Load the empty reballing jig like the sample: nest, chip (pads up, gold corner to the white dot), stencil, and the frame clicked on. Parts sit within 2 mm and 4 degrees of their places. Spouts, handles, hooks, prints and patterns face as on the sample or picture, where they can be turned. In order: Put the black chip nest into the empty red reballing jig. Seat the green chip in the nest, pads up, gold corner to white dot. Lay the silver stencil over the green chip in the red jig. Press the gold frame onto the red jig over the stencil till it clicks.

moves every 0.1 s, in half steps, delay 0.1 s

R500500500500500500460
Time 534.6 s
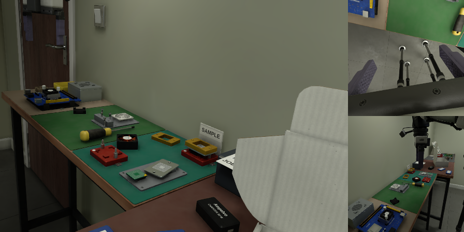C518 R407527489500600500592500462110e322496473

R502506505500496500460
R506516513500490500460
R512532525500484500500
R519548538500476500500
R527562550500472500461
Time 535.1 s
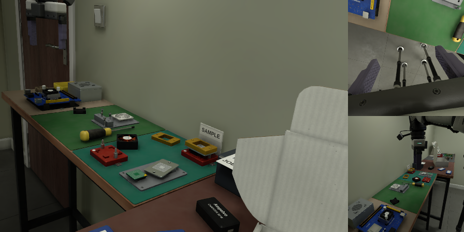C518 R409533494500600500596500472083e323497475

R531572557500472500500
R534578562500472500500
R533580564501472498500
R531580564503472499500e529548546
R532580562503472499500e531556546
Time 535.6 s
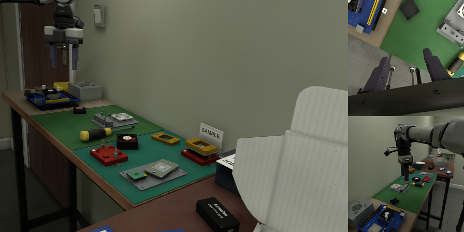C518 R418554511500600500600500499058e331503484

R531586557500472500500
R527590550500472500500
R520590539503472499500
R512584525503472499500
R506570513501474498500
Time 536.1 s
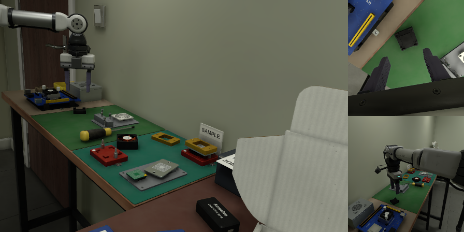C518 R423576521500600500597500524058e337514492

R504550506500480500500
R501528503500488500500
hold
hold
hold
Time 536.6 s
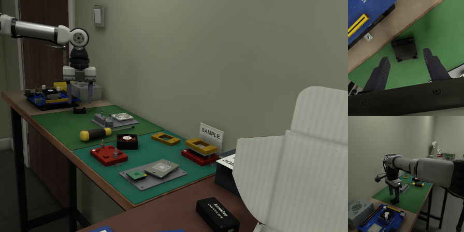C518 R423581522500600500595500531058e337517493

R498510499
R498522499
R498532499500498500500
R500532500
R500528500
R500522500
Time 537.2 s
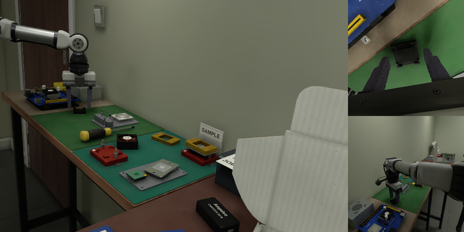C518 R423588522500600500595500532058e337520494

hold
hold
R500500500
R500500500500500500481
hold
hold
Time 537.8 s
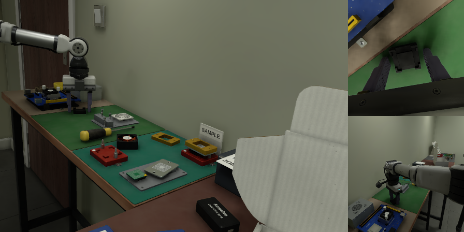C518 R423590522500600500595500532053e337521494

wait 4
R500500500500500500495
hold
hold
R500488500500498500500
R500470500500496500500
R501446496500492500500
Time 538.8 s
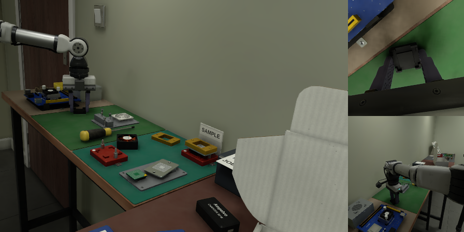C518 R423587522500600500594500533043e337519494

R505426491500490500500
R514412473500490500500
R523412453500490500500
R537436428500490500500
R548466411499490502500
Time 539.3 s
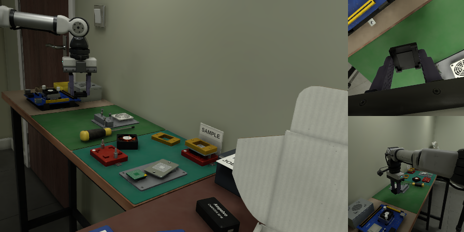C518 R428568512500600500591500542043e339508491

R554488400499490502500
R553496396500490500500e543504521
R553500396498490499500e548516527
R555500396498490499500
R555500396500490500500
